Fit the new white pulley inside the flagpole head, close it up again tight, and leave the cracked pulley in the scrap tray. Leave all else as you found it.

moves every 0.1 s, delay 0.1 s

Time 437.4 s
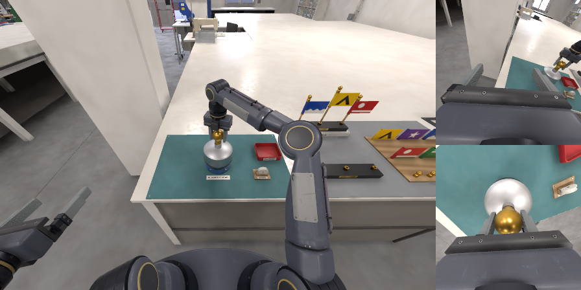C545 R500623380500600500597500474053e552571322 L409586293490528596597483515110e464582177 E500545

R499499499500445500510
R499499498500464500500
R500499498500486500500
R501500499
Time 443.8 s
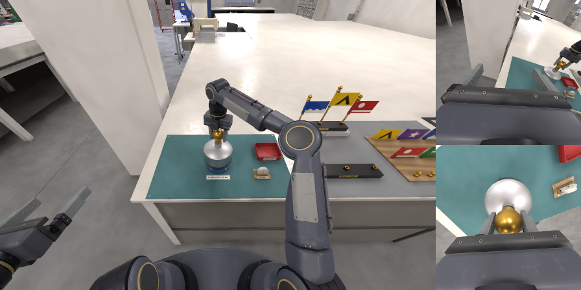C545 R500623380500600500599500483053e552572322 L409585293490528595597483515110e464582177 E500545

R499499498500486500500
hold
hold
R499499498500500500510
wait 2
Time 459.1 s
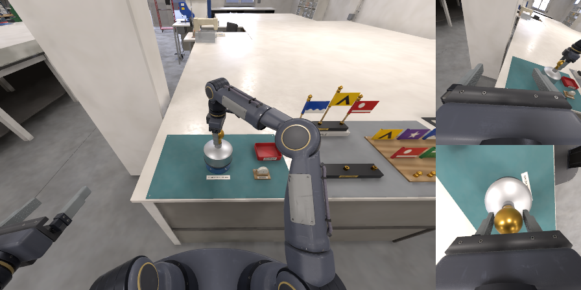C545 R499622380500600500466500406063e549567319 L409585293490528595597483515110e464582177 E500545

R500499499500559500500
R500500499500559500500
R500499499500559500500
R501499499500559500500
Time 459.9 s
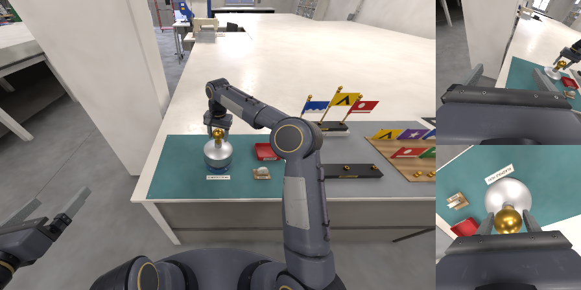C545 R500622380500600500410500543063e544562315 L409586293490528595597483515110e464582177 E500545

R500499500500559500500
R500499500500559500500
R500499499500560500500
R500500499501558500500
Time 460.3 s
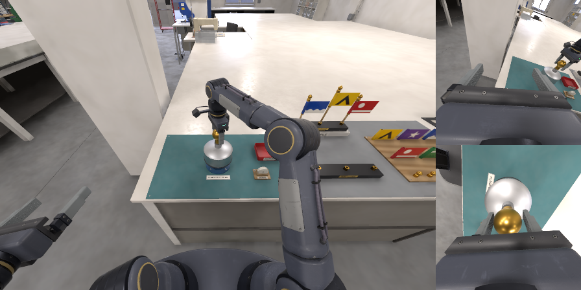C545 R499622380500600500482500598063e539560313 L409586293490528595597483515110e464582177 E500545

R501499499501555500500e496496496
R501499499500535500500
R501499499500515500500
hold
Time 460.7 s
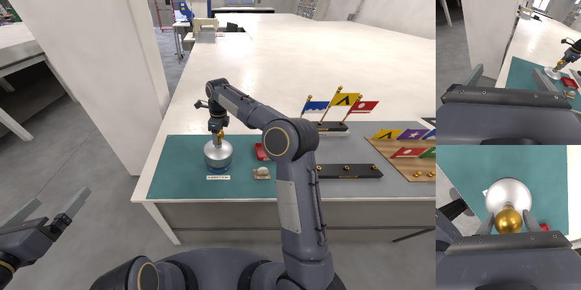C545 R499622380500600500534500594063e538560312 L409586293490528595597483515110e464582177 E500545

R500499499500500500460
R501499499500499500460
R501500499500499500460
hold
hold
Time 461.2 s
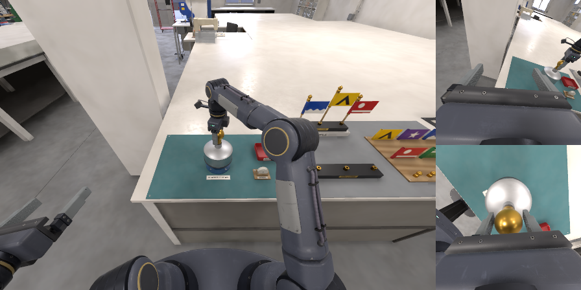C545 R500622380500600500534500594063e538560312 L409586293490528596597483515110e464582177 E500545

R500499499500500500490
R500499499500496500490
R500499499500477500490
R500499499500456500500
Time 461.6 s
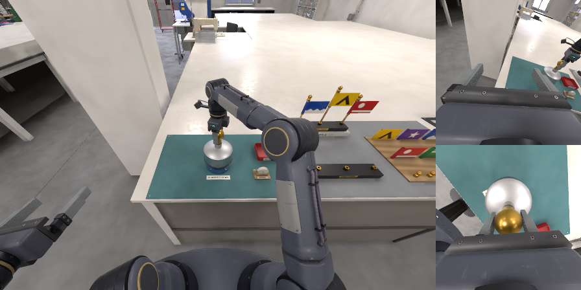C545 R499622380500600500532500595053e538560312 L409586293490528596597483515110e464582177 E500545

R500499499500444500500
R500499500500441500500
R500499500500441500500
R500499500500441500500
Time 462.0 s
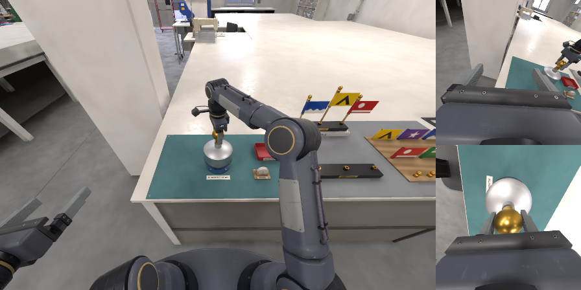C545 R499622380500600500463500593053e541560313 L409586293490528596597483515110e464582177 E500545

R500499500499441500500
R500499500499440500500
R500499500499442500500e508508508
R500499500500442500500
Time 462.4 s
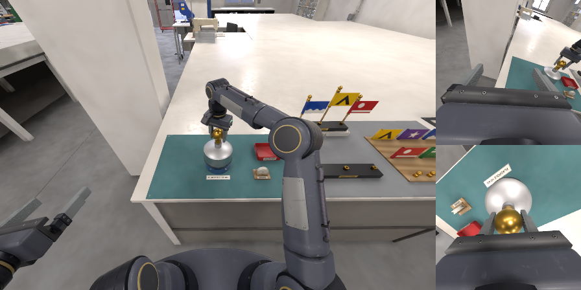C545 R499622380500600500406500534053e544562315 L409586293490528596597483515110e464582177 E500545

R500499500500441500500
R500499500500441500500
R499499500500442500500
R499499500500441500500
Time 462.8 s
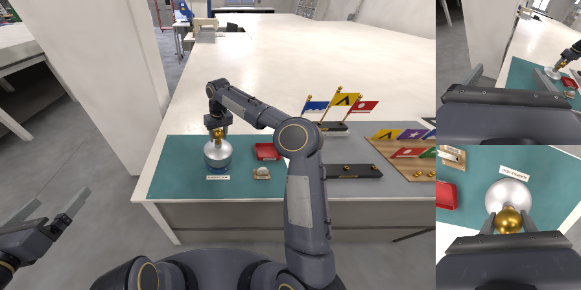C545 R500622379500600500411500454053e547564317 L409586293490528596597483515110e464582177 E500545

R499499500500441500500
R499499500500441500500
R499499500500442500500e504509507
R499499500500442500500
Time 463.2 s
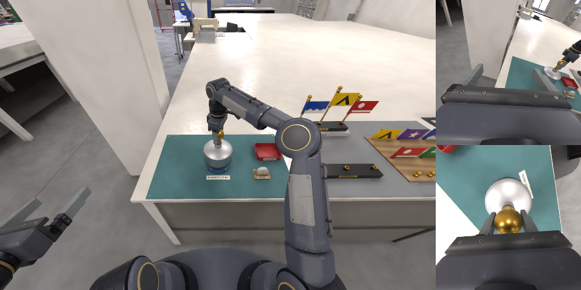C545 R500622380500600500475500403053e549566319 L409586293490528596597483515110e464582177 E500545

R499499500500442500500
R499499499500442500500
R499499499500440500500
R499499499500440500500
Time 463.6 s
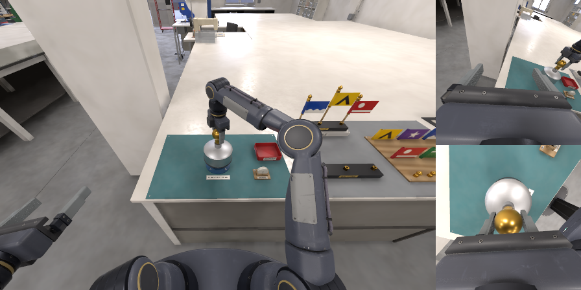C545 R500622380500600500554500416053e551569321 L409585293490528596597483515110e464582177 E500545

R499499499500442500500e503508506
R499499499500442500500
R499499499500442500500
R500499499500445500500
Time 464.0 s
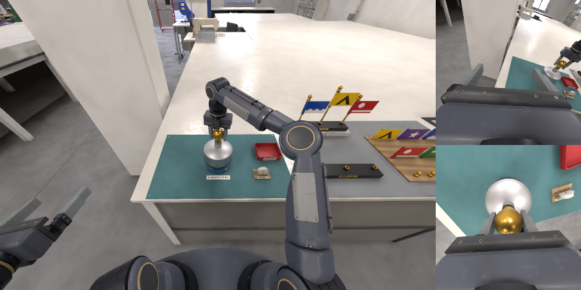C545 R499622380500600500599500484053e552572322 L409586293490528595597483515110e464582177 E500545

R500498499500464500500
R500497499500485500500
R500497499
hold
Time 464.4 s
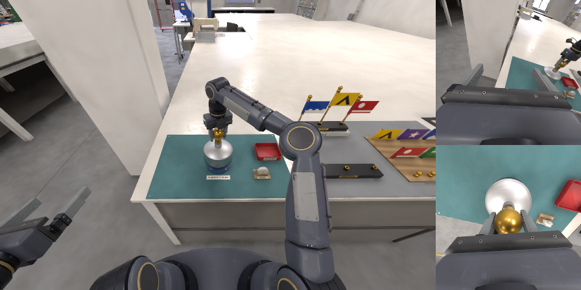C545 R499621380500600500593500537053e553573323 L409586293490528595597483515110e464582177 E500545

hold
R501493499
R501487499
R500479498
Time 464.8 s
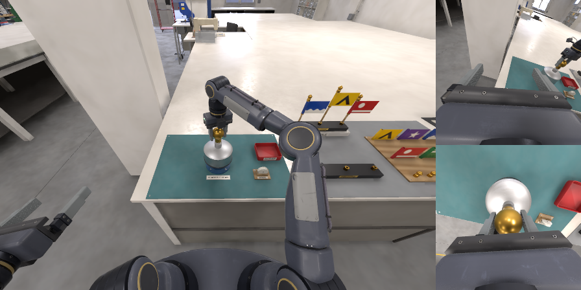C545 R500619380500600500593500537053e552572323 L409586293490528595597483515110e464582177 E500545

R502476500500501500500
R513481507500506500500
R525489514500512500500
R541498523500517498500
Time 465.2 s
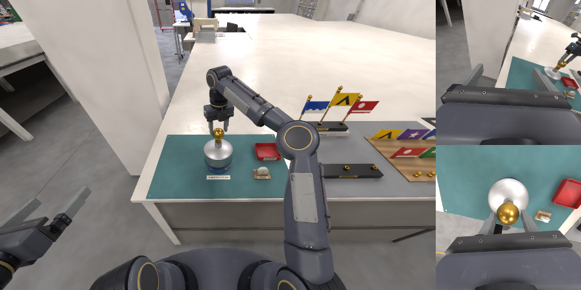C545 R501611381497600499595503531048e551571323 L410586293490528596597483515110e465582178 E500545

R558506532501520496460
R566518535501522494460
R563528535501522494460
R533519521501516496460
